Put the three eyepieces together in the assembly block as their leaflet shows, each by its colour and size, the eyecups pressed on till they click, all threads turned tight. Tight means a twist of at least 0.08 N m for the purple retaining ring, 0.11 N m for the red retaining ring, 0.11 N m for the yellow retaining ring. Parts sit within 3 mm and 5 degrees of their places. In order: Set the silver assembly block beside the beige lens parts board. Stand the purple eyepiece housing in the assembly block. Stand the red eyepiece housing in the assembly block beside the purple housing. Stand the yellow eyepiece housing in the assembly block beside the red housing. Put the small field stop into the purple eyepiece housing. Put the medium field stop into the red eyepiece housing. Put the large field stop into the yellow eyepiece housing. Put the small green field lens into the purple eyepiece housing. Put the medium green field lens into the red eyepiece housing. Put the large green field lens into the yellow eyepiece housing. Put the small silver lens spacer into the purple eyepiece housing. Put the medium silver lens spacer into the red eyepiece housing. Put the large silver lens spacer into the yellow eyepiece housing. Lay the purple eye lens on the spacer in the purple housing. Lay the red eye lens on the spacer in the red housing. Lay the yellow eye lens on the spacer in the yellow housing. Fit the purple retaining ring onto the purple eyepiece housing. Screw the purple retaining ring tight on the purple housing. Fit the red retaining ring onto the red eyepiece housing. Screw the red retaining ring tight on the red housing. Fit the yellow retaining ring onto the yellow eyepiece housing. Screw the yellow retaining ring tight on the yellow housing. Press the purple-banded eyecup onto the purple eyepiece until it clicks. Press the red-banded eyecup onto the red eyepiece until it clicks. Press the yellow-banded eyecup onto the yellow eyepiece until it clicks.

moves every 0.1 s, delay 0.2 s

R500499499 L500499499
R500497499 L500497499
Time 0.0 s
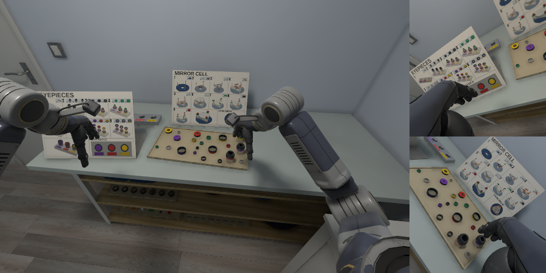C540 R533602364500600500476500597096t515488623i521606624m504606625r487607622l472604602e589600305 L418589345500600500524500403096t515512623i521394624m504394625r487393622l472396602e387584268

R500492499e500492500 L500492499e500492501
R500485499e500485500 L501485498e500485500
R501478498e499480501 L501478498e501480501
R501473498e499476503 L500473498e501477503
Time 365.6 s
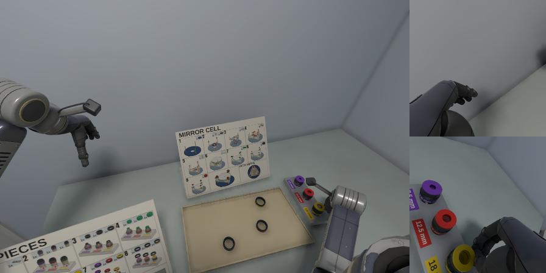C540 R620666341500600500582500557000t517552616i522557623m506548619r490543556l478542551e560638261 L418589345500600500524500403096t515512623i521394624m504394625r487393622l472396602e388584268

Rt502517491i498483494m499491497
Rt498487508i502500502m502508508r500497510l501497508
Rt499488508i503499501m502508508
Rt497489506i503497501m501509507
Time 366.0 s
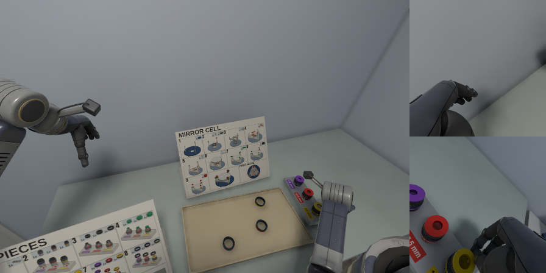C540 R619666342501600500588499547000t517553617i521558625m505542618r490543556l478542551e560638262 L418589345500600500524500403096t515512623i521394624m504394625r487393622l472396602e387584268

Rt497492504i501493500
R500500499i500492499
Rt499501499i498491497m499500500
Rt500514492i496486494m499495497r500500497l500501498
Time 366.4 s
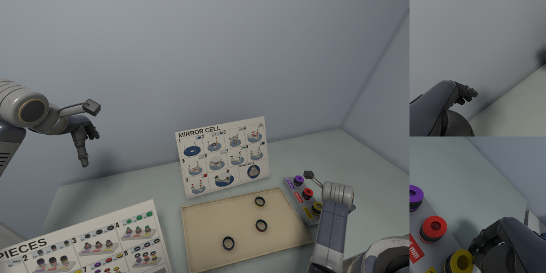C540 R620666342501600501588499547000t518550622i525558627m506545623r490540566l479539559e560638262 L418589345500600500524500403096t515512623i521394624m504394625r487393622l472396602e387584268

R499500499t503528481i494480490m498488491l501500497
Rt503528481i495480490m499488492r500500497l501500497
Rt503524483i495482491m499491493r500500497l501501497
Rt502513492i496490496m499498499r500500497l501500498
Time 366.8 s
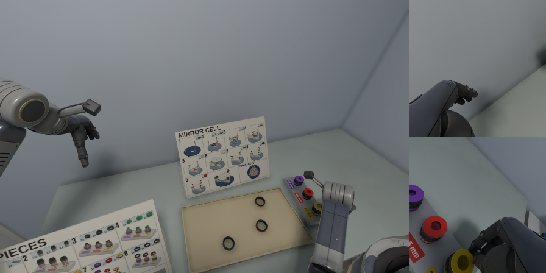C540 R619666341500600500588500548000t517554619i526552625m505541620r490540563l479539557e560638262 L418589345500600500524500403096t515512623i521394624m504394625r487393622l472396602e387584268

R501498499t504509494i500492497m499503501l500500498
R501494498t504494501i504503501m500516506r500500501l501500501
R501490497t500470506i502521503m501531507r500501504l500500502
R501487497t500457507i503527504m498534507r500500504l499501504
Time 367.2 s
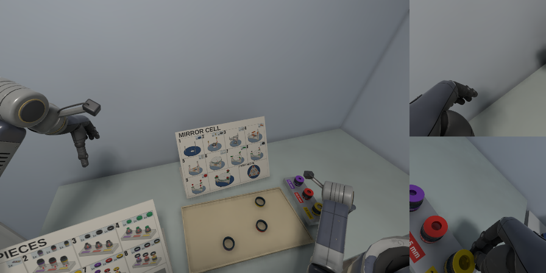C540 R620666341500600500588499548000t515555618i524551625m505540618r490540560l479539554e561638262 L418589345500600500524500403096t515512623i521394624m504394625r487393622l472396602e387584268

R498486499500499500500r500500504l500500503
R491489503500495500500t500475501i500512500m500516501l500500502
R485493506500490500500t500491499i499503498l500500501
R484497506500486500500t500499500i498501498m502504500l500500501
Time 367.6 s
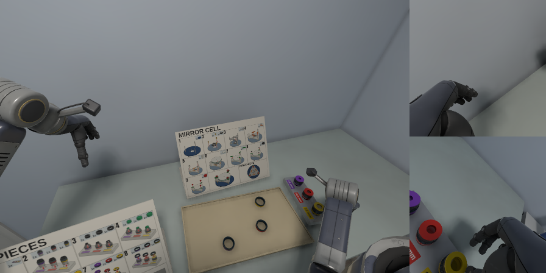C540 R619660341501600501587499549043t515517625i527577629m503573625r490540565l479540558e561638263 L418589345500600500524500403096t515512623i521394624m504394625r487393622l472396602e387584268

R487499504500480500500t500502500i499500499
R493500501500470500500t500503500i499500499
R499500499500463501500m501499500
R501500498501461501500t500502500
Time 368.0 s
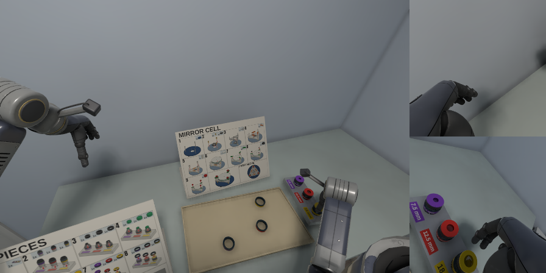C540 R613659344501600500571499570050t515513624i525579627m505579625r490540566l479539559e560638261 L418589345500600500524500403096t515512623i521394624m504394625r487393622l472396602e388584268

R501500498501461500500
R500499499500460500500i499499499
R500499499500460500500t500501500
R500499499501460500500e531489510
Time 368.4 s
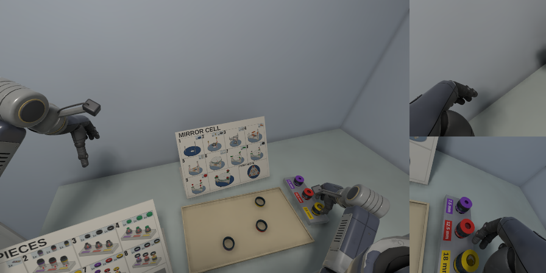C540 R613659344500600501520499598048t515515624i525578626m506578625r490540566l479539559e566637263 L418589345500600500524500403096t515512623i521394624m504394625r487393622l472396602e387584268

R500499499500460500500
R501499499500461500500
R500499500501467500500
R500499499501482500500
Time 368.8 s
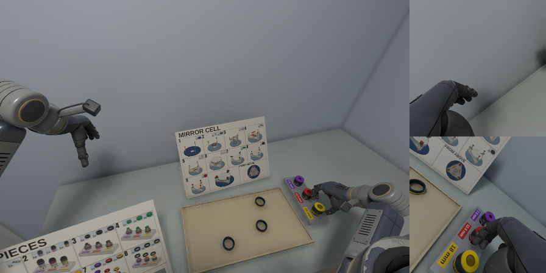C540 R613659344500600500460500592047t516516624i524577625m506578625r490540566l479539559e580631268 L418589345500600500524500403096t515512623i521394624m504394625r487393622l472396602e387584268

hold
hold
hold
hold
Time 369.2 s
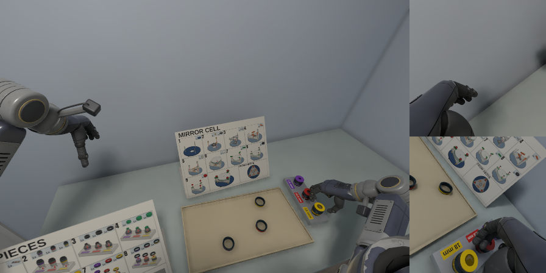C540 R613659344499600501440499580047t516516624i524577625m506578625r490540566l479539559e583629270 L418589345500600500524500403096t515512623i521394624m504394625r487393622l472396602e387584268

R499505499t500503500i500499500m500499500
R499510499t501516498i499493500m500493499r500500498l500500499
R499510499t500507500i500497500m500497500r499500500l500499500
R500506499500500500500t501520496i499489499m500490498r500500498l500500498
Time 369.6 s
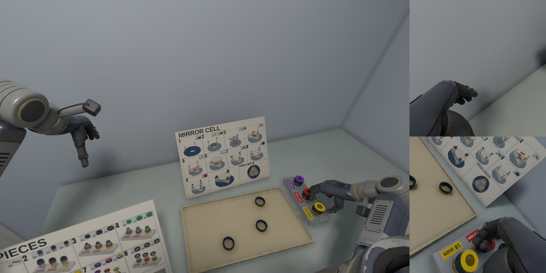C540 R613661344499600501440499580045t516517624i524577625m506577625r490540566l479539559e582630270 L418589345500600500524500403096t515512623i521394624m504394625r487393622l472396602e387584268

Rt499492501i501503500m500503501r500500501l500500501
R499500499t499491501
Rt499489501i500505500m500505501
Rt499495500m500502500
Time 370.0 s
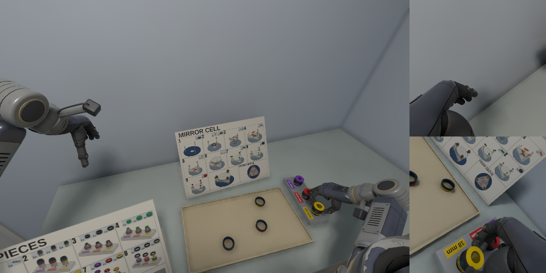C540 R613663344499600501440499580034t516523624i524573625m506573625r490540565l478539559e582630270 L418589345500600500524500403096t515512623i521394624m504394625r487393622l472396602e387584268

Rt501500500i500501500
Rt500502500
Ri500499500
R501498498
hold
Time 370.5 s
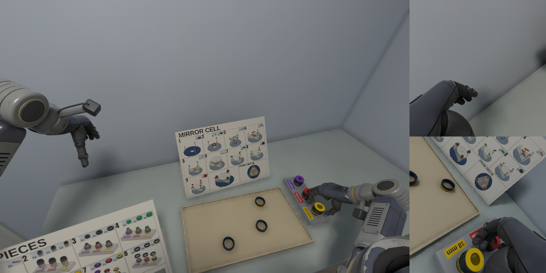C540 R613663343499600501440499580044t515517624i524576625m506576625r490540566l478539560e582630270 L418589345500600500524500403096t515512623i521394624m504394625r487393622l472396602e387584268

hold
hold
Rt500505500i500496500m500495500
hold
Rt500505500i500496500
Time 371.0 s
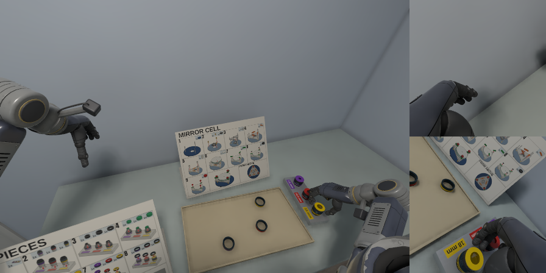C540 R613663343499600501440499580042t515518624i524575625m506576625r490540566l478539560e582630270 L418589345500600500524500403096t515512623i521394624m504394625r487393622l472396602e387584268

Rt500504500i500496500m500495500
Rt500504500i500496500
Rt500499500i500496500m500498500
Rt501514497i499495499m500494498r500500499l501500499
Rt503529490i498488496m500487495r500500497l501500497
Rt504541483i498482494m499482492
Rt504538484r500500497
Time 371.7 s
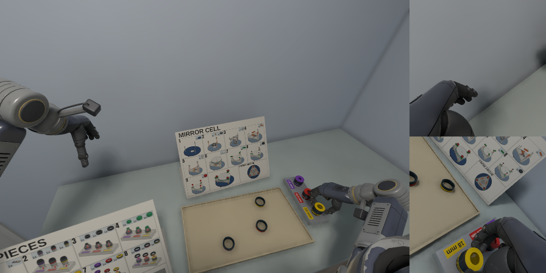C540 R613663343499600501440499580030t515524624i524569625m506570625r490540565l479539559e582630270 L418589345500600500524500403096t515512623i521394624m504394625r487393622l472396602e387584268

R499503499t504538484i498480494m499480492r500500497l501500498
R499509499l501500498
R499510499500506500500r500500497l500500498
R499509499499516500500r500500497l500500498
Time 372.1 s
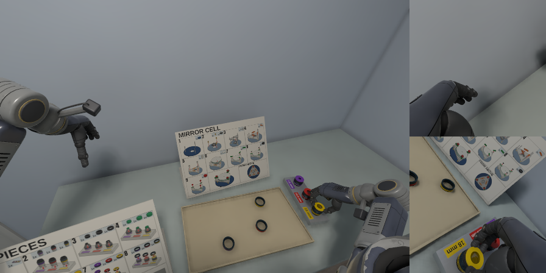C540 R613663343499600501440499580028t515526624i524569625m505569625r490540562l479539556e582630270 L418589345500600500524500403096t515512623i521394624m504394625r487393622l472396602e387584268

R500509499499523501500
R500508499499526501500r500501497l500501498
R499508499499527500500
R500508499499526500500
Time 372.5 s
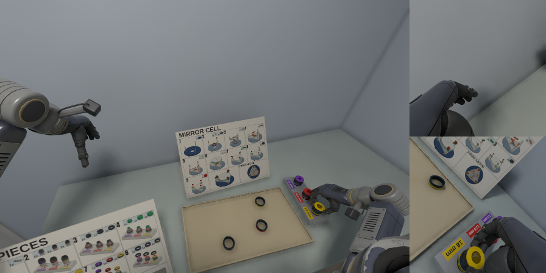C540 R613664344499600501462498593027t515526624i525569625m505569624r491540559l479539554e575634267 L418589346500600500524500403096t515512623i521394624m504394625r487393622l472396602e388584268

R500508499499526501500r499501499l500501499
R500508499500526501500
R500508499500520500500
R500508499499510500500r500502499l500501499
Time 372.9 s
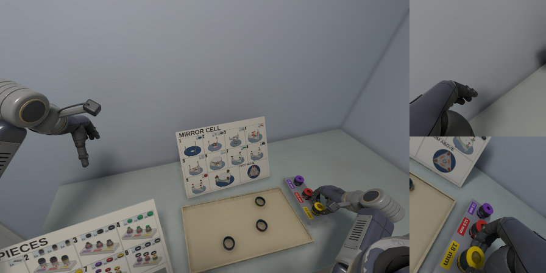C540 R613664344500600501501499600028t515526624i525568625m505569624r490541557l478541552e567637263 L418589346500600500524500403096t515512623i521394624m504394625r487393622l472396602e388584268

R500508499499503501500
hold
hold
R501508499499511501500
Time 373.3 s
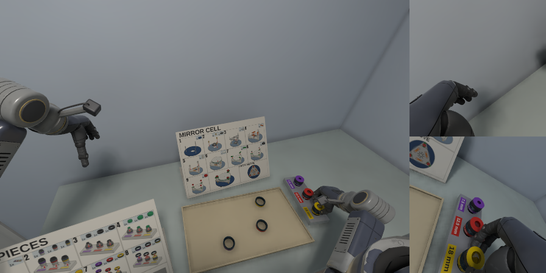C540 R613664344500600502514498599027t515526624i525568625m505569624r490543556l478542551e565638262 L418589346500600500524500403096t515512623i521394624m504394625r487393622l472396602e388584268

R501508499499522501500
R500508499499526500500
R500508499499527500500
R501508499499526501500
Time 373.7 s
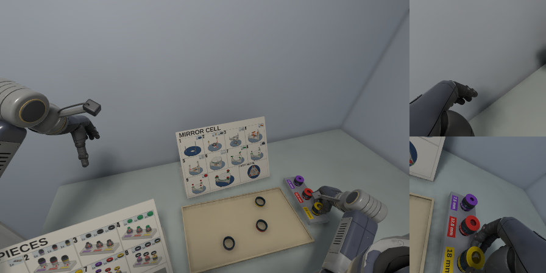C540 R613664344501600502539498592027t515526624i525568625m505568624r490543556l478542551e561638261 L418589346500600500524500403096t515512623i521394624m504394625r487393622l472396602e388584268

R501508498500526501500
R501508498500527501500
R501508499499525501500
R501508498499516500500
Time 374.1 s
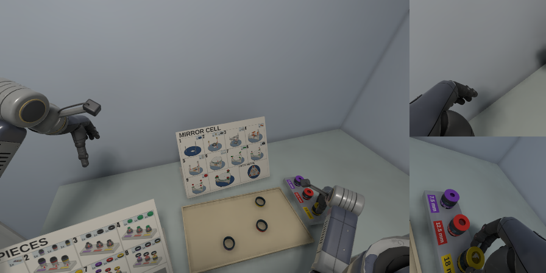C540 R613664344501600502571498570027t515526624i525568625m505569624r490543556l478542551e558639260 L418589346500600500524500403096t515512623i521394624m504394625r487393622l472396602e388584268

R501508498
hold
hold
R501508498499512501500
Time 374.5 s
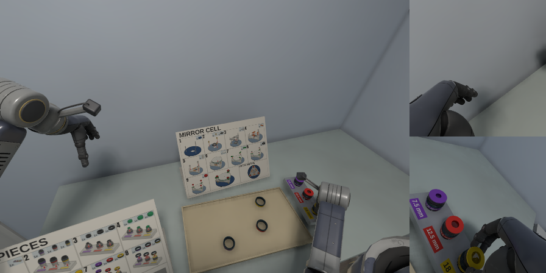C540 R613664344502600502580497560027t514526624i525568625m505569624r490543556l478542551e558639261 L418589345500600500524500403096t515512623i521394624m504394625r487393622l472396602e388584268

R501508498499523501500
R501508498499527501500t506538483i496480493m501482493
R501508498499527501500e510497513
R501508498499528501500
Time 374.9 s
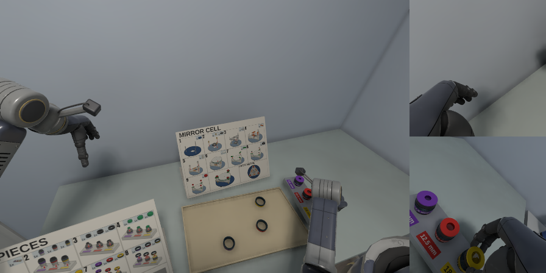C540 R613664344502600502593498537027t514526624i525568625m505569624r490543556l478542551e560638264 L418589345500600500524500403096t515512623i521394624m504394625r487393622l472396602e388584268

R501508497499526501500
R501507497499516501500
hold
R501507497499502501500
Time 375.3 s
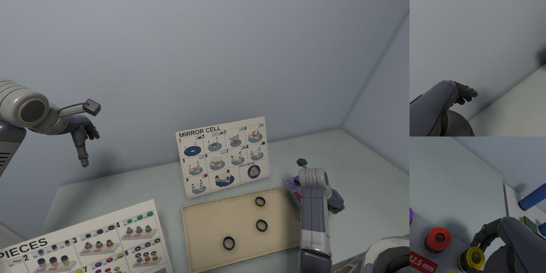C540 R613664344502600501600498505028t513525624i524568625m507569624r490543556l478542551e563636270 L418589345500600500524500403096t515512623i521394624m504394625r487393622l472396602e388584268

hold
Rt508539483
hold
hold
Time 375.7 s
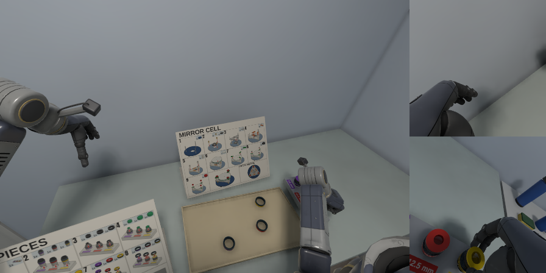C540 R613664344502600501600498503028t513525624i524568625m507569624r490543556l478542551e563636270 L418589345500600500524500403096t515512623i521394624m504394625r487393622l472396602e388584268

R501508498499502501500
R501508498499512501500
R501508498499522501500
R501508498499527501500
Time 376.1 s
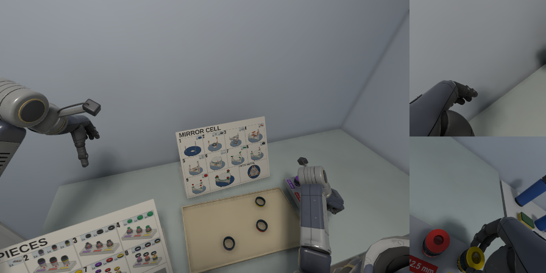C540 R613664344501600501600499496028t514525624i524568625m507569624r490543556l478542551e564636272 L418589345500600500524500403096t515512623i521394624m504394625r487393622l472396602e388584268

R501508497499528501500
R501508497499528500500t509539483
R500508497499526500500
R500508497500516501500
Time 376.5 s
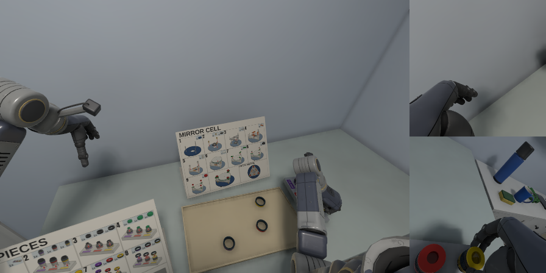C540 R613664344502600500591498458028t514525624i524568625m507569624r490543556l478542551e566632282 L418589345500600500524500403096t515512623i521394624m504394625r487393622l472396602e388584268

hold
R501507498499502501500
hold
hold
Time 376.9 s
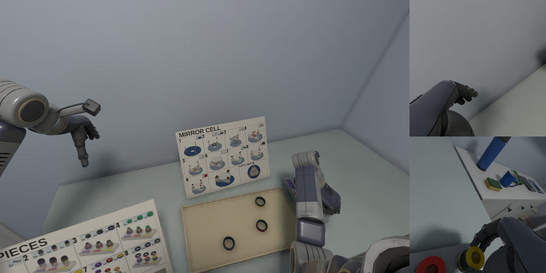C540 R613664344502600500584499446028t516525624i524568625m507568624r490543556l478542551e566630285 L418589345500600500524500403096t515512623i521394624m504394625r487393622l472396602e388584268

R501504498t506531489i497485496m499487496
R501500498t502511498i499495499m500495499
R501498498t500499500i500501500m500501500
R500497499500497501500t499498500i500502500m501502500
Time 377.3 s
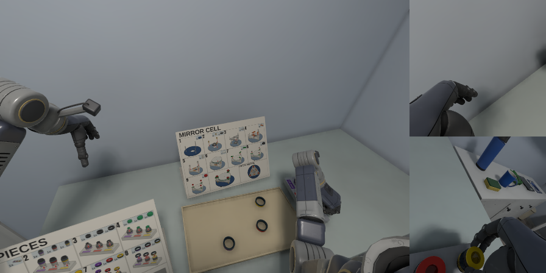C540 R613664344501600500584499445029t517525624i524569625m506569625r490543556l478542551e566630285 L418589345500600500524500403096t515512623i521394624m504394625r487393622l472396602e388584268

R500497499500480500500t499497500i500503500m500503500
R500498499500462500500t499497500i500504500m500504500
R500499498501454500500t499493500i500506500m500507500r500498504l501498502
R499499498501452500500t499495500i499503500m500504500r500499503l500499503
